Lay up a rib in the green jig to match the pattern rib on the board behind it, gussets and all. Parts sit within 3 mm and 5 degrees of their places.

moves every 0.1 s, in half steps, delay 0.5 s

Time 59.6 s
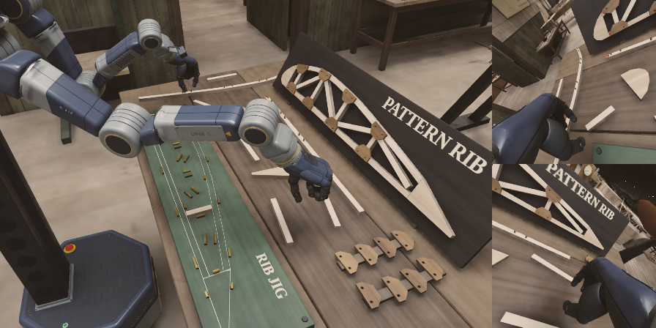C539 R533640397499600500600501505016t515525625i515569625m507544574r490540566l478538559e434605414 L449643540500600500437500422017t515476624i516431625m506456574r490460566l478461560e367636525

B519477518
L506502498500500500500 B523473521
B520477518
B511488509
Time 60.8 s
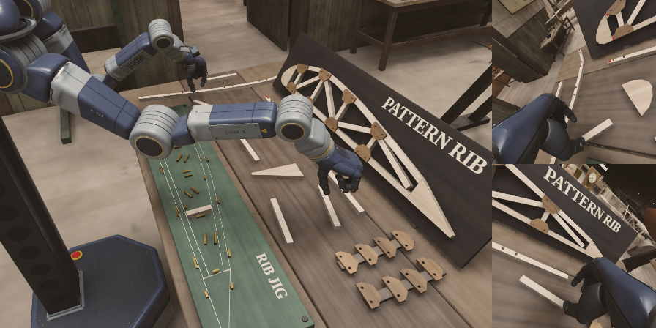C539 R548639403501600500599499512016t515525625i515569625m507544574r490540566l478538559e450606413 L456643541501600500442500418017t515476624i516431625m506456574r490460566l478461560e376636520

hold
R496520502 L496520502
R498544500 L496542504
R496550500 L494554506
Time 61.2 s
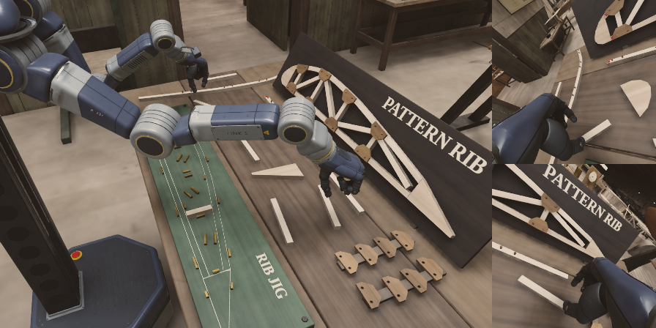C539 R550641402500600501599500512016t515525625i515569625m507544574r490540566l478538559e450605413 L458643540500600500442500419017t515476624i516431625m506456574r490460566l478461560e376636520

R496540500 L492554506
R494524502498500500500 L494548504
L496536502t500496500i500503500
L498520502t500495500i500504500
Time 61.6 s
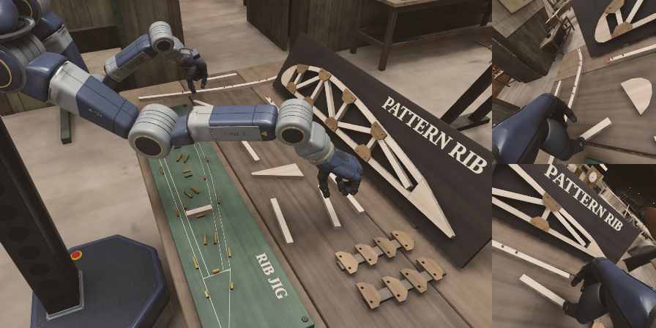C539 R549644402500600501599500512016t515525625i515569625m507544574r490540566l478538559e449606413 L457646540500600500442500419017t515476624i516431625m506456574r490460566l478461560e375636520

hold
R498498500 Lt500496500i500504500
Lt500496500i500504500
Li500504500
